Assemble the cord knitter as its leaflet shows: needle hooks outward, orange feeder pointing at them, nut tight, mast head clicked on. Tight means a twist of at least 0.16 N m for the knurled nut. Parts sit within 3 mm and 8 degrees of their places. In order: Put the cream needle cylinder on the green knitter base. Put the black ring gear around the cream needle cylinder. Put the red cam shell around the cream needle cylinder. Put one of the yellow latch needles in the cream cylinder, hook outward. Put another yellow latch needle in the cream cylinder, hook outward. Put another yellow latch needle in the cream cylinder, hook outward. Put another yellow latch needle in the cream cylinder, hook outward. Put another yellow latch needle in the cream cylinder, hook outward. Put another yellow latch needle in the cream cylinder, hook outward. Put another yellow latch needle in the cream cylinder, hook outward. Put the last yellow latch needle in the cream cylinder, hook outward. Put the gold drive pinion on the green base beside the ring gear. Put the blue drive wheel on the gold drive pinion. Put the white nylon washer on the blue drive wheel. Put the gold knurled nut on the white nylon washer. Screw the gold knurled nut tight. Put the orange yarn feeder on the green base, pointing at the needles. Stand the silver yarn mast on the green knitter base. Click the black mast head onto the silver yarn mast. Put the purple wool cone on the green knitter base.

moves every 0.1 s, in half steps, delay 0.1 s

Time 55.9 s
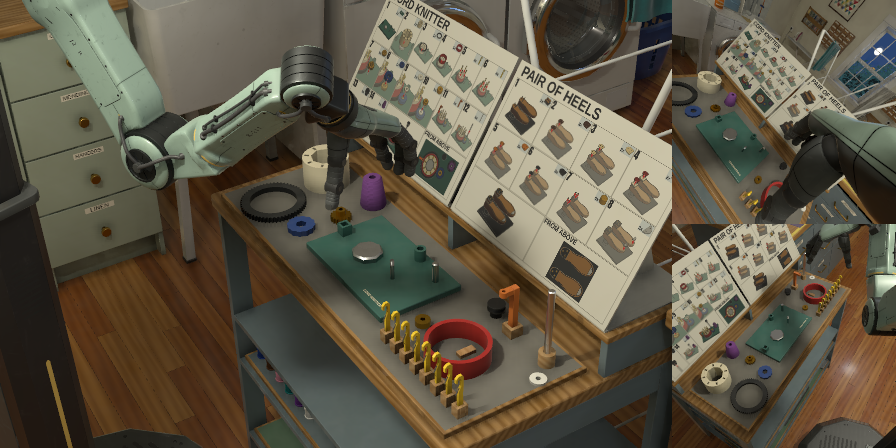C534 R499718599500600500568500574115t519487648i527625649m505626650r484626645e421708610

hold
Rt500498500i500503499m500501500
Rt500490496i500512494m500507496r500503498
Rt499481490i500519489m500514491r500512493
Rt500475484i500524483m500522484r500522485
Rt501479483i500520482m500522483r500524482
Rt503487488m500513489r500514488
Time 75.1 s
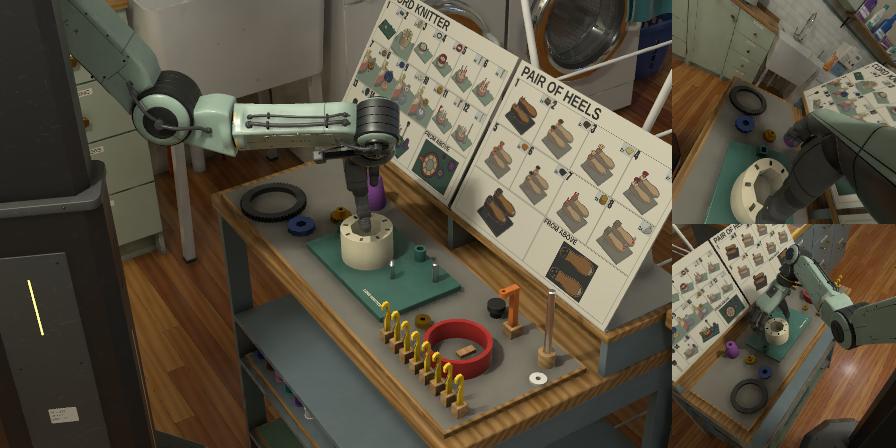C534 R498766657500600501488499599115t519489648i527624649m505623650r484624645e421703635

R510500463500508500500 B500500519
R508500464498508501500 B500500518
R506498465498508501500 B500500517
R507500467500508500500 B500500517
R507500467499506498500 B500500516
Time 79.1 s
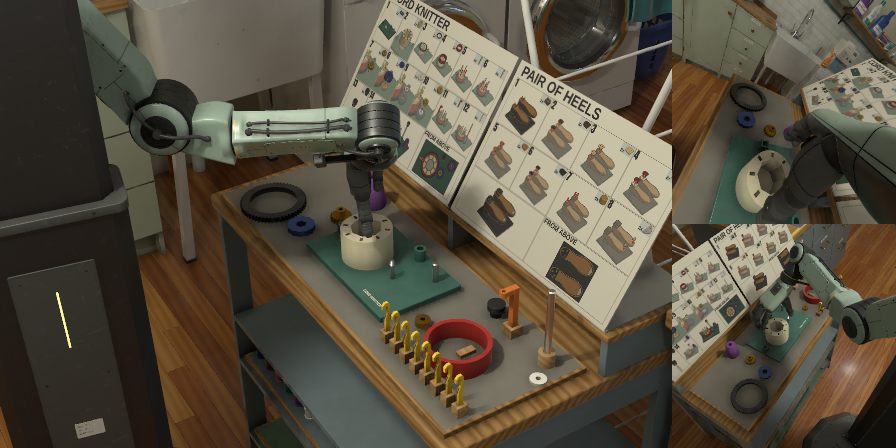C534 R499766653500600500490500600115t519489648i527624649m505623650r484624645e421703626

R492498527 B486500500
R492500527 B485500500
R490500528 B485500500
R490500528 B485500500
R491500530 B484500500
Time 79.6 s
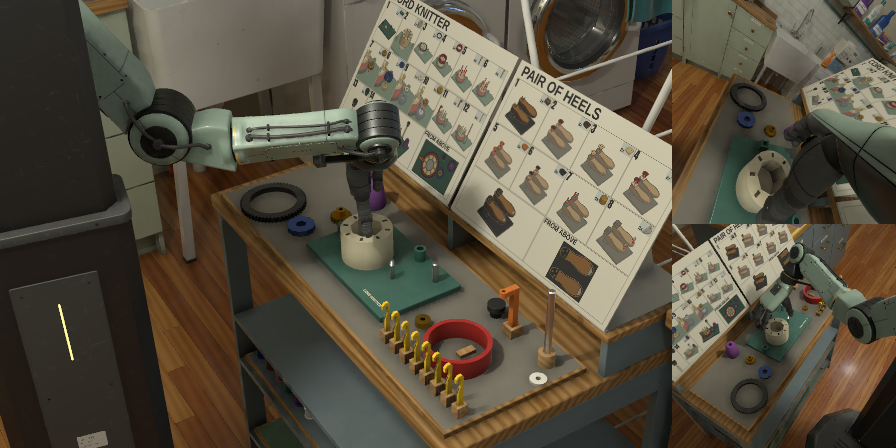C534 R499766653500600500490500600115t519489648i527624649m505623650r484624645e421705622

R491500530 B484500500
R491500530 B484500500
R490500532 B483500500
R488500533 B483500500
R489500531 B483500500
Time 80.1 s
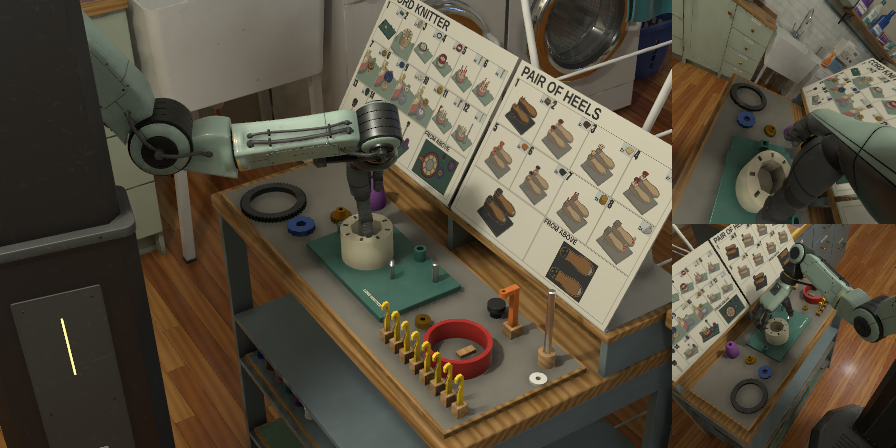C534 R499766653500600500490500600115t519489648i527624649m505623650r484624645e421706616

R490500532 B483500500
R490500532 B483500500
R490500532 B483500500
R489500531 B483500500
R489500531 B483500500
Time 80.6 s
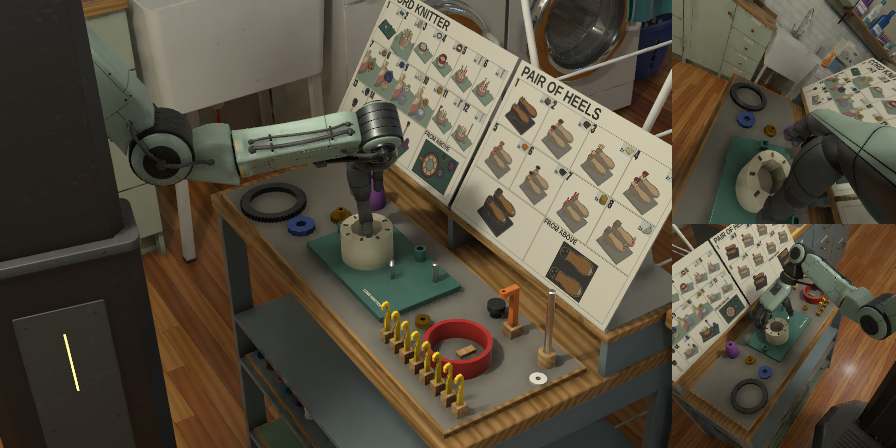C534 R499766653500600500490500600115t519489648i527624649m505623650r484624645e422708611

R489500531 B484500500
R489498531 B484500500
R492498531 B484500500
R493500529 B484500500
R490500528 B485500500
